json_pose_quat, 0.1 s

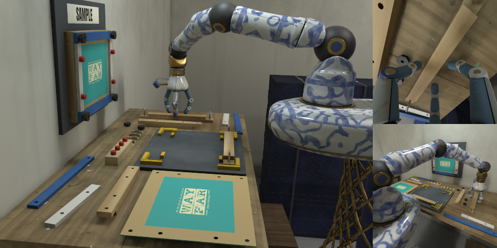R 559 -322 35, 0 0 -100, -1 -100 0, 60, tips 0 -38 146, 33 19 147, -33 19 147. Base. Camera 360 1117 384, 11 -96 -27, -99 -12 3
{"arm": {"position": [0.559, -0.322, 0.035], "rotation": [0.002, 1.000, -0.004, -0.002], "gripper": 0.060, "thumb": [0.000, -0.038, 0.146], "index": [0.033, 0.019, 0.147], "middle": [-0.033, 0.019, 0.147]}, "base": [0.000, 0.000, 0.000]}

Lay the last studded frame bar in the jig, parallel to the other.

{"arm": {"position": [0.559, -0.322, 0.026], "rotation": [0.002, 1.000, -0.003, -0.001]}}
